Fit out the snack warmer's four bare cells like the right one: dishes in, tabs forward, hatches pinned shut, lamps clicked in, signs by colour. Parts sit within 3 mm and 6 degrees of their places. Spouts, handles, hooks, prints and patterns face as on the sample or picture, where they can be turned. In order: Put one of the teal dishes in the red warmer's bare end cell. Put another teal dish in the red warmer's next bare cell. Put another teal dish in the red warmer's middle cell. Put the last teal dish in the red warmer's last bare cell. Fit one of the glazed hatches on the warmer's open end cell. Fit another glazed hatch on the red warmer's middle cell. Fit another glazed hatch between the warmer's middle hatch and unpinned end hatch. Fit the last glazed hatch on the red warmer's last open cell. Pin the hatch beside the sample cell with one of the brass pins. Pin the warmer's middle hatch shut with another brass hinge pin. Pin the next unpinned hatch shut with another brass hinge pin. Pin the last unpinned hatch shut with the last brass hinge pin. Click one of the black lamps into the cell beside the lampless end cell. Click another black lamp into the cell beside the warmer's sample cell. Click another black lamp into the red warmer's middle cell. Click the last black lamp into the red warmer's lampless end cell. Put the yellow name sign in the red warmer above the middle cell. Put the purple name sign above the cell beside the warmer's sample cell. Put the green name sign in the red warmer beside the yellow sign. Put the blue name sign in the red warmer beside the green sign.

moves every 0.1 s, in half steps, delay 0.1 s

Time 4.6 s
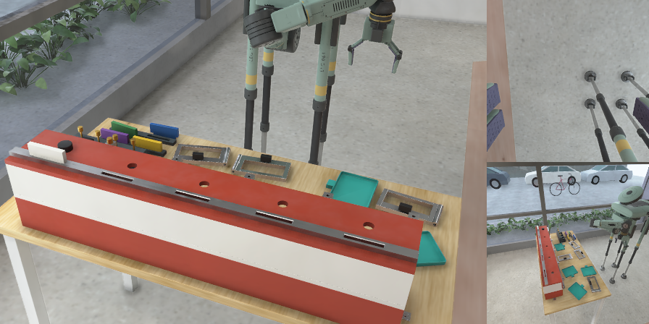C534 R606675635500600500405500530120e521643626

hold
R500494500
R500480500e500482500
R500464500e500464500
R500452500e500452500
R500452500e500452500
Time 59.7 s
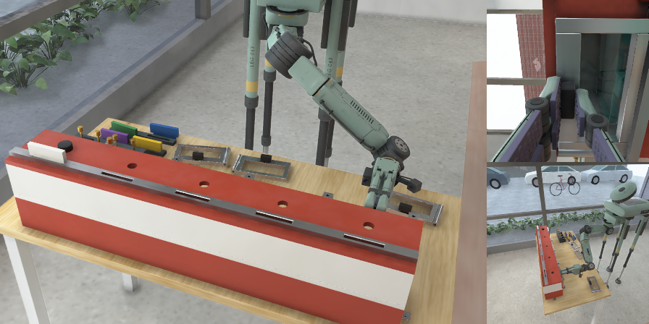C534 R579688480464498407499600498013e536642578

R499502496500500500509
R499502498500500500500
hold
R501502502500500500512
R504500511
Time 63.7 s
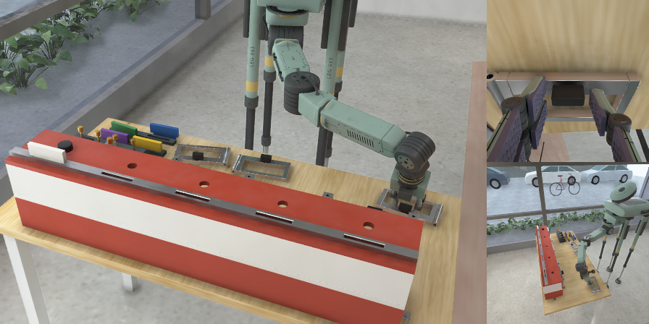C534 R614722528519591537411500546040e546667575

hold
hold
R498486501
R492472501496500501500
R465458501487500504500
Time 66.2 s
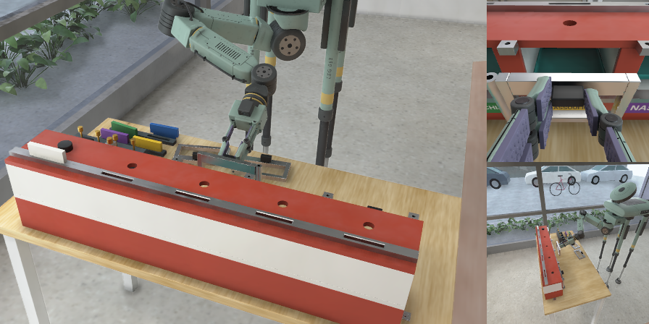C534 R500685526467538414407500536032e458641641

hold
hold
hold
R497504490489500504500
R491508480481500506500
R489510472485500505500
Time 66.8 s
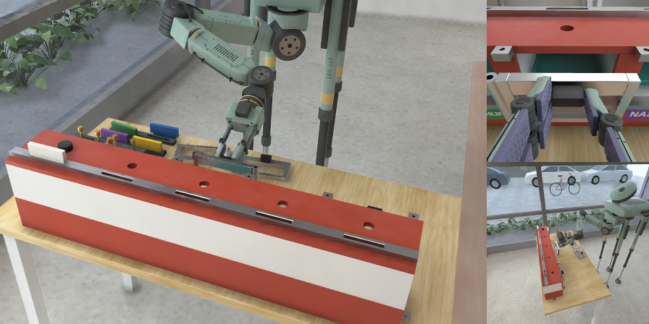C534 R498685524466535413407500536032e457643641

R489504472
R494506481
R496506489502500499500
R498502492508500498500
R497494490515500495500
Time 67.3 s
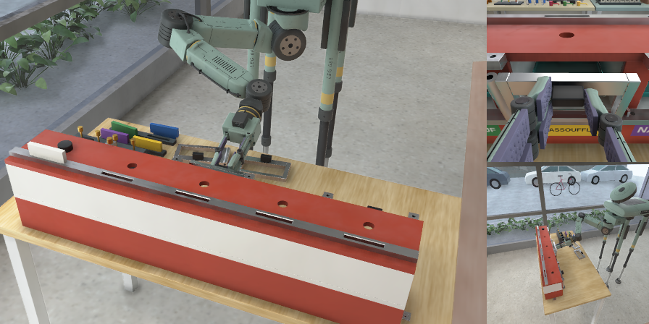C534 R496687519465529411407500536032e457648637

R497494490511500494500
R499494492
R496496489
R496496482
R494500483
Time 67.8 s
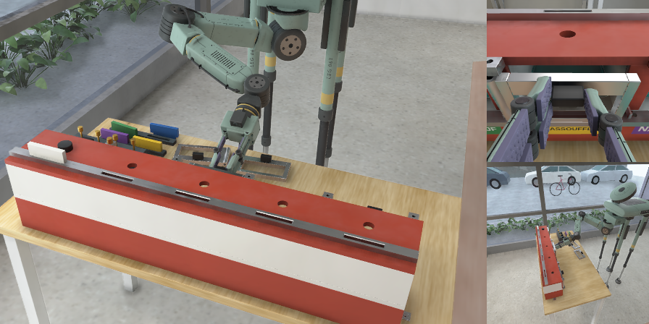C534 R495686516466537413407500536032e458644636

R496502489
hold
hold
hold
R499502498500500500510
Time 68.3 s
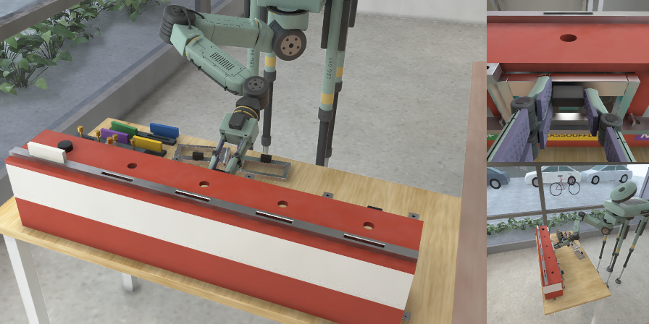C534 R495686514466536413407500536032e459645635

R499502498500500500508
hold
hold
R502496508500500500510
R506492519
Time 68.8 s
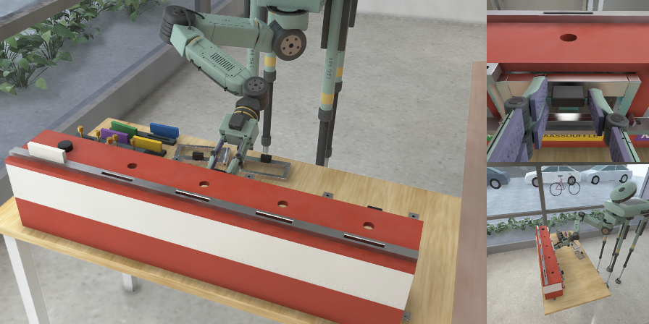C534 R494687513466537413407500536040e459645634

R513488534501502496500
R520488548503502491500
R528500567508506474484
R534518584516514453500
R537534593525524433500
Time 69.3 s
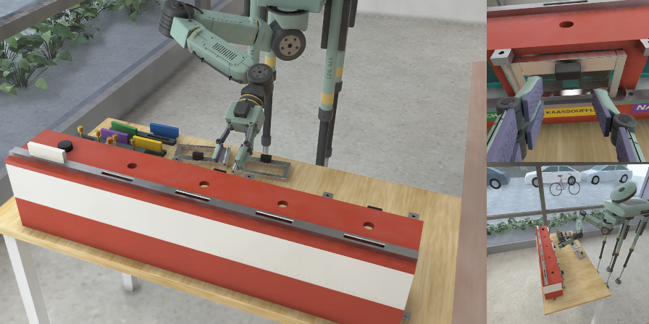C534 R500685526469544416409511540049e457642641

R539542595530530425500
R543548600533536422500
R542548598537540425500
R545550599540546428500
R542548596543550433500
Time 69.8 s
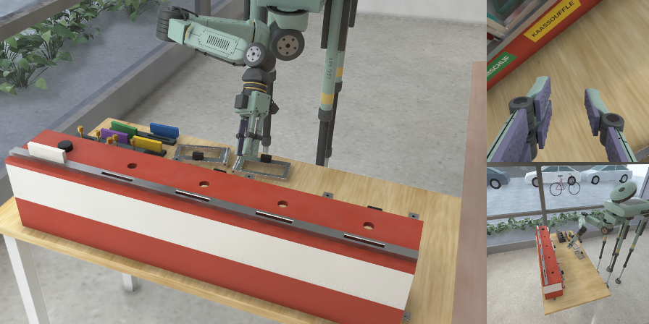C534 R510696551488579440446545571034e453650651

R543548600549552438500
R542546598551554443500e494542513
R542544596553554449500
R539540586551550456500
R529534570544540467500
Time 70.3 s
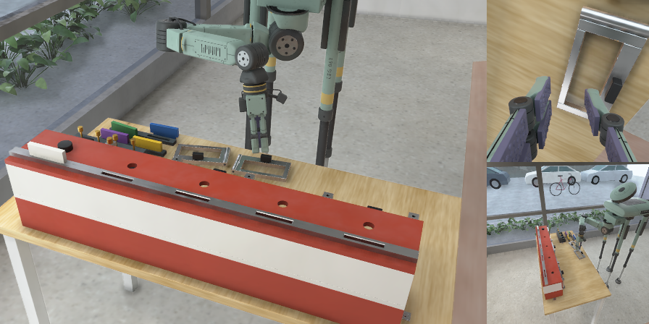C534 R521708576514596478506522597034e451660655

R520524548531528479500
R511512528520516489500
R506504513509508495500
hold
hold
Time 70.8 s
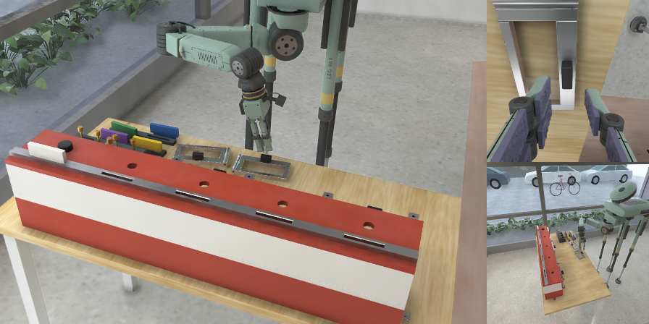C534 R524712585525597493526500597034e451664658

hold
R501510497
R501522497
R501536497
R500542500500498500500
R500538500
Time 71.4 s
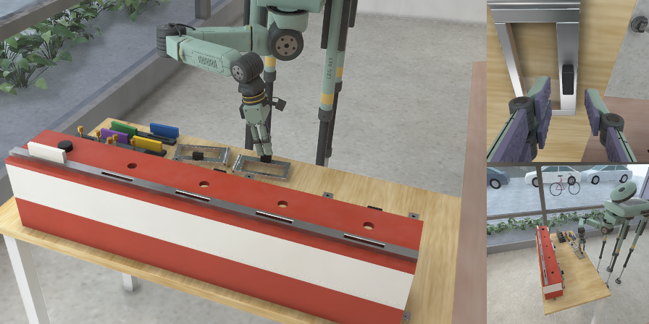C534 R525716585525597493526500597034e451666657

R500528500500500500466
R500514500
R500506500
R500502500
hold
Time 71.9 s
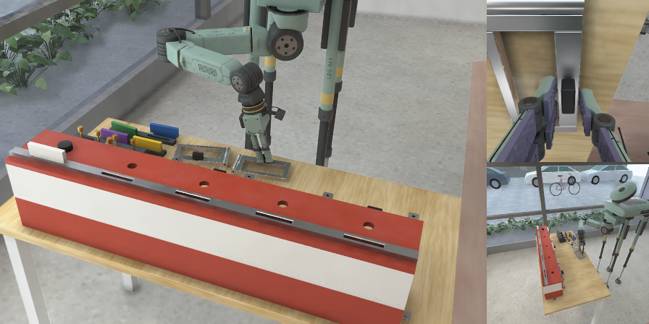C534 R525723585525597494525500597018e451669658

hold
R500488500
R501478496497496503500
R503468484488484508500
R508464472480472515500
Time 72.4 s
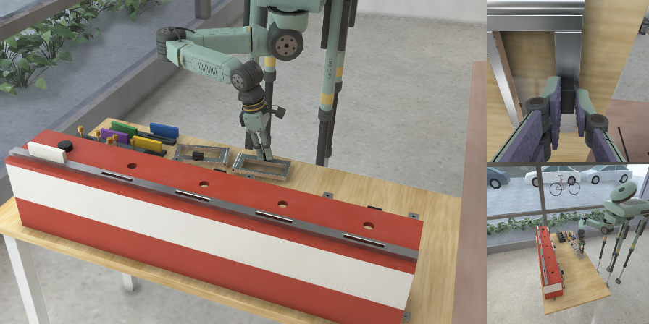C534 R525721585524597493524501597013e451668657

R510464461474464523500
R510468455470456531500
R513472449469450535500
R512474448470450537500
R512476448471450541500
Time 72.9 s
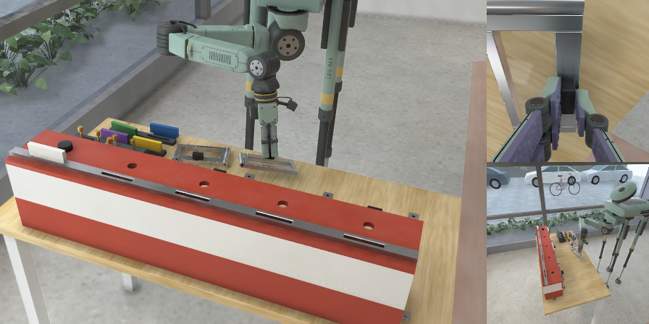C534 R527713575508597477488524596013e453659646

R513476449474450542500
R513476449477452545500
R513478449479454547500
R511478450482456548500
R513476449485456551500
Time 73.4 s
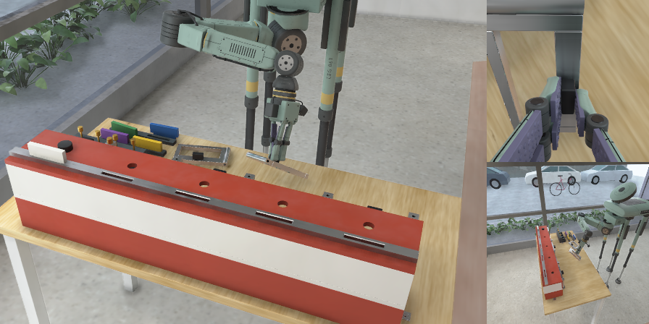C534 R530707561486589456439527574013e460645631

R512476452488460552500e545456443
R512478452488462552500e540488441
R512478452491462556500e542490442
R513478449491464557500e547500438
R513476449494468559500e553486443
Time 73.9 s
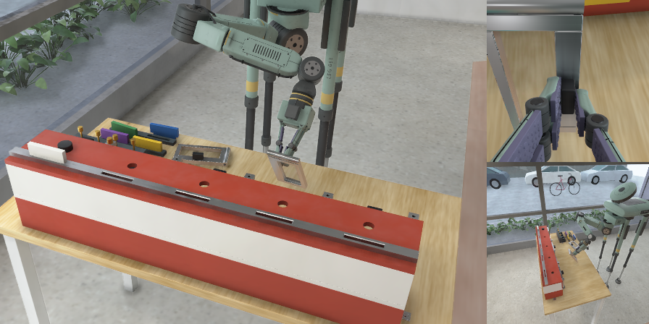C534 R534701548467571438410496543013e471636616

R514478451496470560500e559470449
R514476451497472562500e557484450
R514476451500476563500e558488452
R513478449500480565500e569474454
R514476451500482565500e577464460
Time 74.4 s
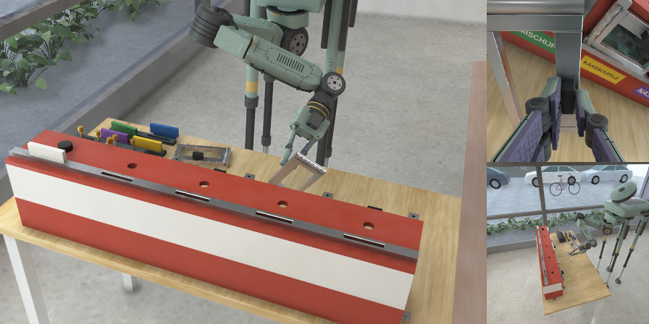C534 R537696535452546425418446519013e486632602

R514476451502484565500e577470465
R512476448505488566500e579476466
R510480446505492566500e578482468
R510478446505494566500e576492469
R510480446505498561500e560506472
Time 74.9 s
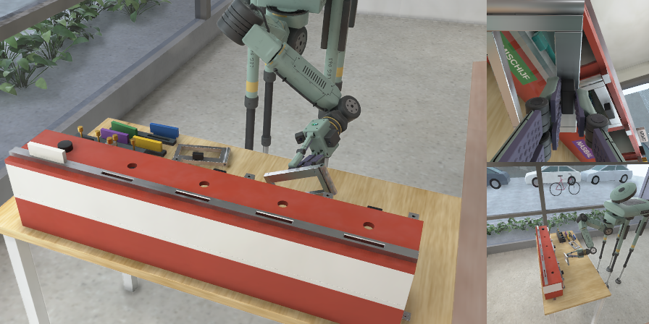C534 R540690521443516419461408509013e507625592

R506484448507500553500e538522475
R499492458504502537500e519526481
R496498470502500520500
R497500484501500508500
hold
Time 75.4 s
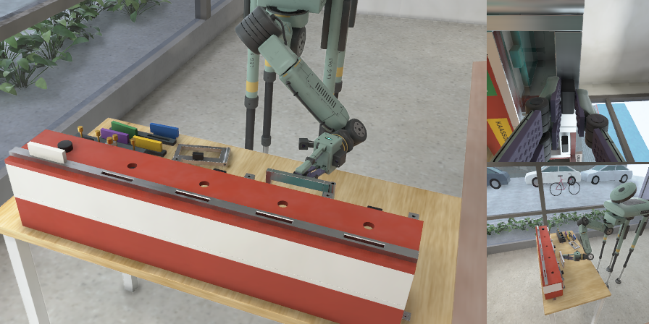C534 R542686509441495419501400505013e516629587

hold
hold
hold
R494504489490500503500
R489508478483500506500
R486510471485500505500
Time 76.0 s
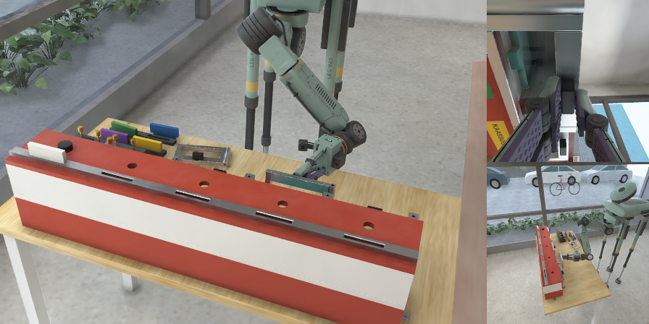C534 R541686507441493420503400507013e517630586

R489504472
R493504479
R497506490502500499500
R498504492510500497500
R497496490515500495500
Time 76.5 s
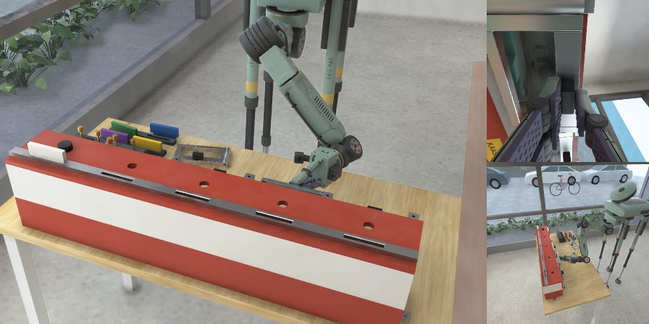C534 R539689502441487420505401513013e518634584

R497496490513500496500
R498496492
R496496489
R494498483500500500500
R496500482504500499500
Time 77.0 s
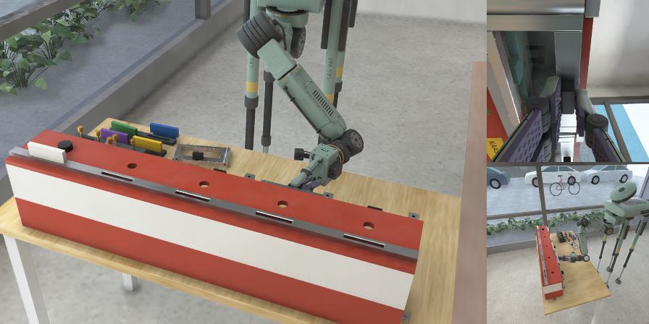C534 R538688499441495420502400505013e517631585

R496500489506500498500
R498500494
hold
hold
R500500500500500500500
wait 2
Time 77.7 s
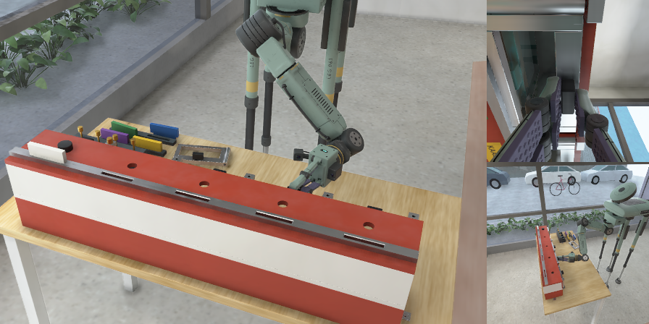C534 R537688497441499420501400501013e517631586

hold
R500500500500500500510
R500500500500500500509
hold
hold
R503502503500500500512
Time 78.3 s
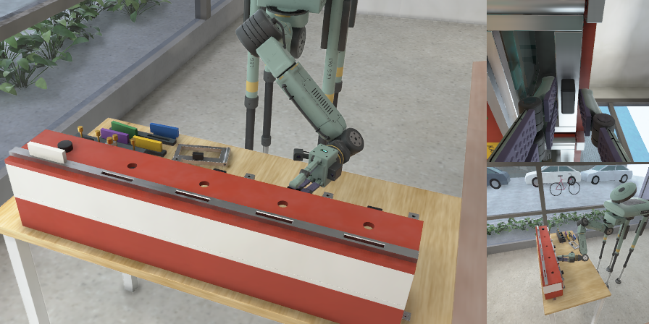C534 R537688497441499420501400501022e517631586

R508502512
R516502524499500498500
R519502538501500496500
R510508551506502487516
R484516566517504474500e435494525
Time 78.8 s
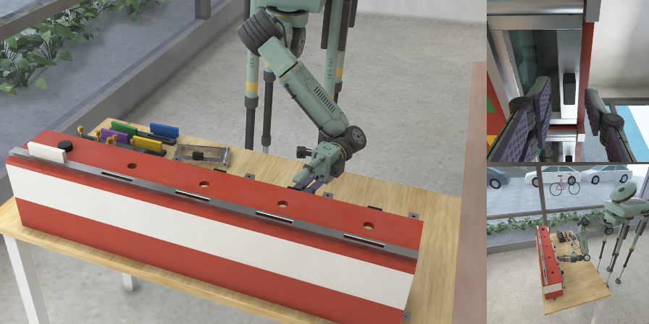C534 R540688501441500419499400501034e517630586

R454522578524508458500e389498547
R428528589530512444500e353512571
R418532596535518438500e342532589
R410532599538522437500e345548605
R410532599541526438500e366546613
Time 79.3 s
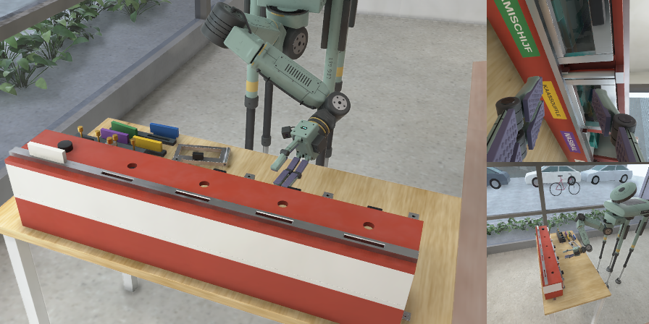C534 R528694522442540429461410481050e489631600

R410532599542532440500e390540614
R413530600543534444500e412536611
R413532600546536447500e432528606
R411532601549540450500e449520596
R411530602550544454500
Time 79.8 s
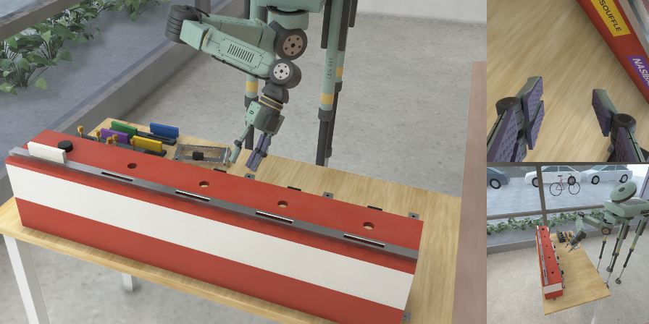C534 R506702548461585466417451472050e462641628

R413528602552544460500
R413528602556544465500
R419526594555542469500
R427524585551538475500e495498523
R443518569541530484500e500486513
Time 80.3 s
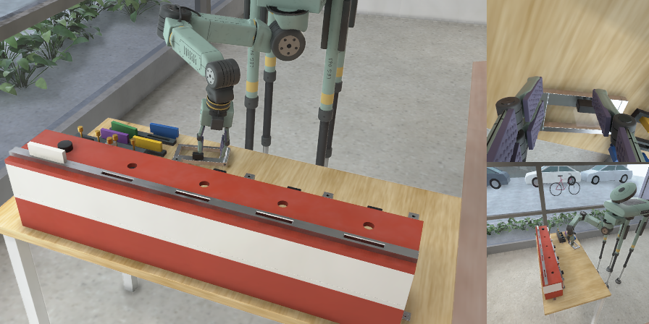C534 R484709574491598519400492495050e455647645

R460510547529520491500e501490504
R476508529519512494500
R489504512
R497500503
hold
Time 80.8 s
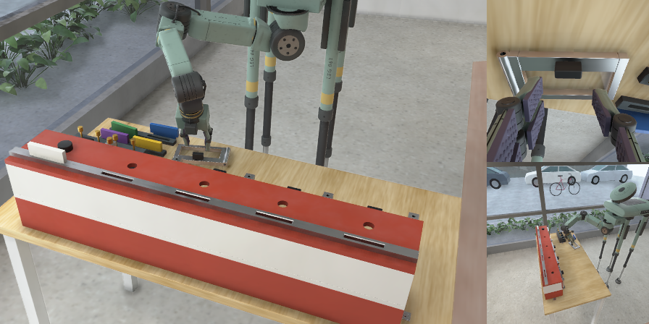C534 R475712585505591542401500510050e455646647

hold
R500510500
R500522500
R500536500500502500500
R499544498
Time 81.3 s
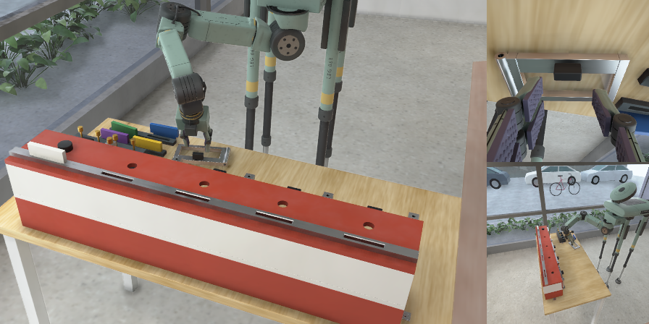C534 R475714585504591542401500510050e455647647

R499538498
R500528500500500500471
R500516500
hold
hold
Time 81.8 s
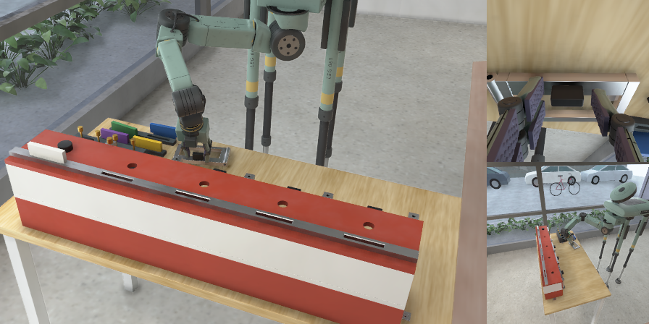C534 R475723585505591542401500511044e454652646

hold
hold
hold
hold
R498488501
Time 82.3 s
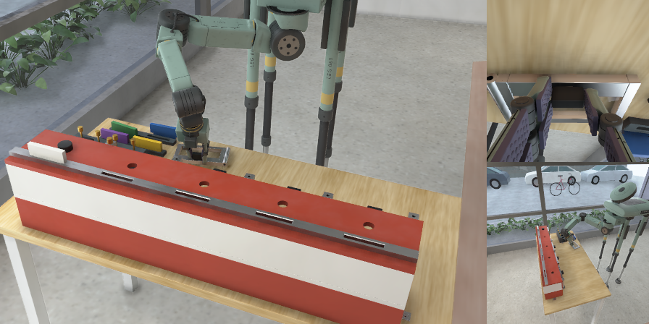C534 R475723585505591542401500511032e454652646

R497474497494500502500
R492456482480502509500
R487446466463506514500
R481444454449508517500
R477446449441508519500
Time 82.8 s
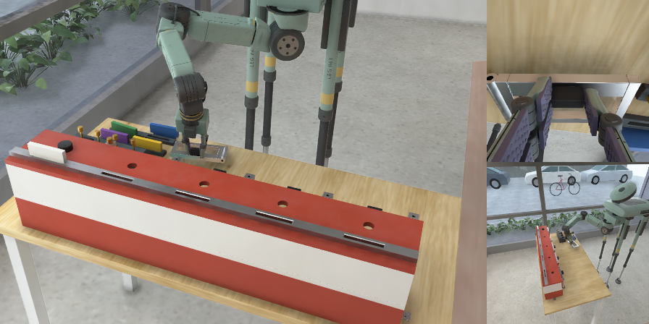C534 R473715581500596528401496513032e454647652

R476450447439506520500
R476452445437506519500
R475454443434508517500
R475452443433508515500
R475452443433506515500
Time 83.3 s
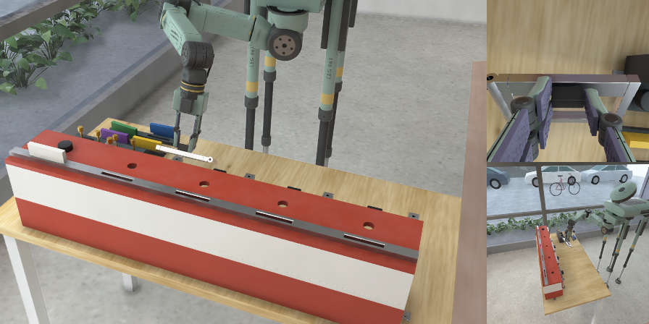C534 R467702567483595474404489524032e453645670

R473452442433506515500
R474454441433506513500
R474454439435504513500e495594531
R476458440439502512500
R478464444446502509500
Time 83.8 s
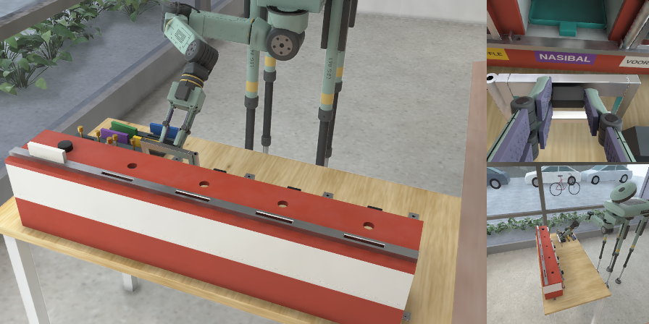C534 R460690552470562428406495535032e453660682

R481478454462502506500
R487492466480502504500
R494498481
R498500494498500501500
hold
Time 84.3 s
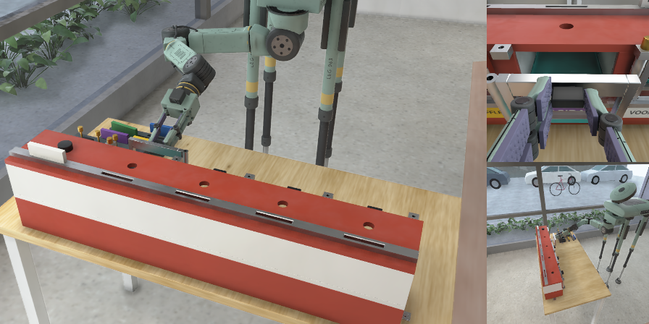C534 R456685541466538414407500537032e452676680

hold
R497504490489500504500
R493506479481500506500
R489508472485500505500
R491504471
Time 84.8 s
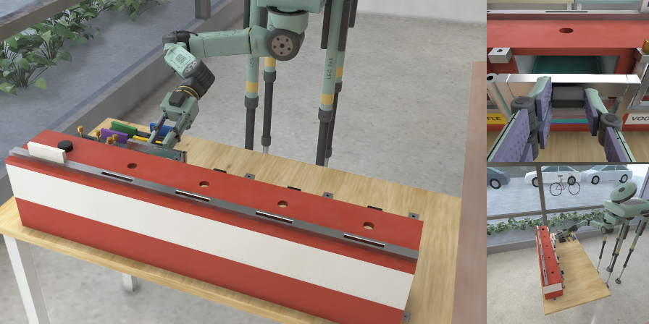C534 R455686539465531412407500536032e453682680

R493506479
R497506490502500499500
R496504493510500497500
R495496491516500493500
R497496490
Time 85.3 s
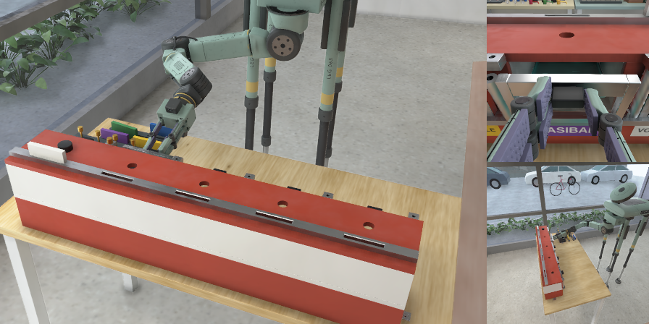C534 R453687535466531411407500536032e453682675

R499496492
R498498488500500500500
R496498482
R496500482
R496502489
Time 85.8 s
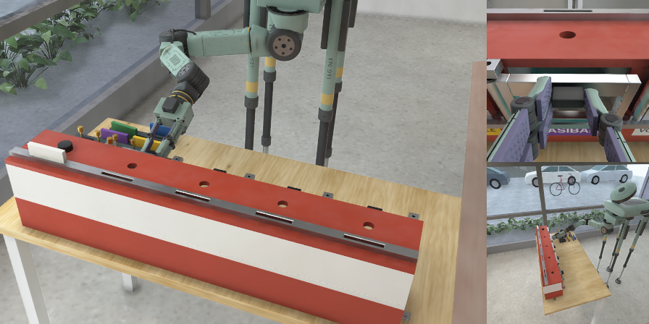C534 R453686531467538414407500536032e451676671

R498502494
hold
hold
hold
R500500500
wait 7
R500500500500500500510
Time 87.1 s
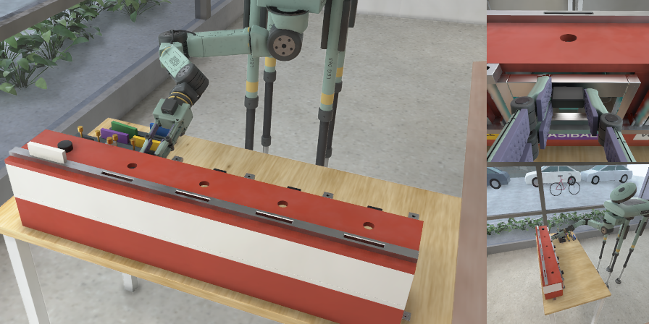C534 R452686530466537414407500536032e451676670

R500500500500500500508
hold
hold
R501500502500500500510
R503496510
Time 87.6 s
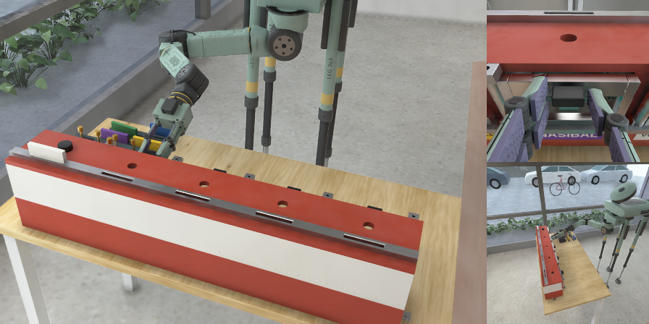C534 R452686530467537414407500536040e451676670

R507494521
R507488535501500497500
R503486547504502492484
R482490562510508478500
R457500575515514463500
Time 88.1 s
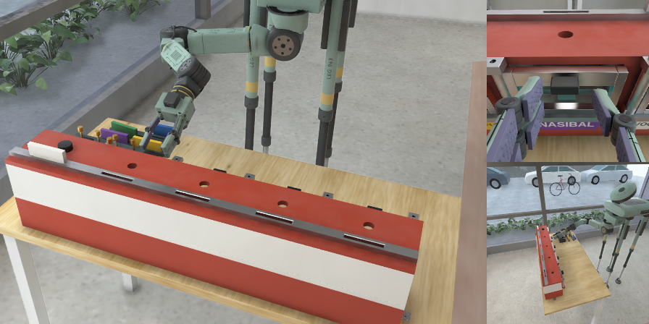C534 R453684537467539414407502537050e452674676

R430508582522522453500e508454556
R415514589528528445500
R410514590532534443500
R410514590533538445500
R410514590534542449500
